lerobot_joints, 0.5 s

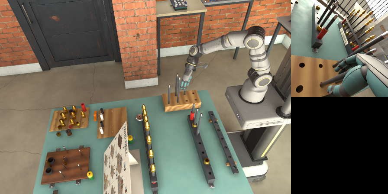R joints 2 16 -28 113 55 56 -107, 450 -87 120, 0 0 -100, 71 71 0, 34, tips 12 16 105, 20 62 105, 6 63 105. Torso joints 550. Base. Camera 758 850 1070, -4 -68 -73, -99 12 -5
{"j1.pos": 2.1, "j2.pos": 15.8, "j3.pos": -28.3, "j4.pos": 112.6, "j5.pos": 54.8, "j6.pos": 56.1, "j7.pos": -107.4, "grip.pos": 42, "thumb_x.pos": 12.1, "thumb_y.pos": 16.1, "thumb_z.pos": 104.7, "index_x.pos": 20.3, "index_y.pos": 62.3, "index_z.pos": 105.2, "middle_x.pos": 5.7, "middle_y.pos": 63.0, "middle_z.pos": 105.4, "t1.pos": 549.8, "forward.pos": 0.0, "left.pos": 0.0, "turn_left.pos": 0.0}

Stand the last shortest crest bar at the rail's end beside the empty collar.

{"j1.pos": 2.2, "j2.pos": 15.9, "j3.pos": -28.4, "j4.pos": 112.4, "j5.pos": 54.7, "j6.pos": 56.3, "j7.pos": -107.4, "grip.pos": 18, "thumb_x.pos": 12.9, "thumb_y.pos": 26.6, "thumb_z.pos": 104.7, "index_x.pos": 20.3, "index_y.pos": 52.6, "index_z.pos": 105.2, "middle_x.pos": 5.7, "middle_y.pos": 52.0, "middle_z.pos": 105.4, "t1.pos": 549.8, "forward.pos": 0.0, "left.pos": 0.0, "turn_left.pos": 0.0}
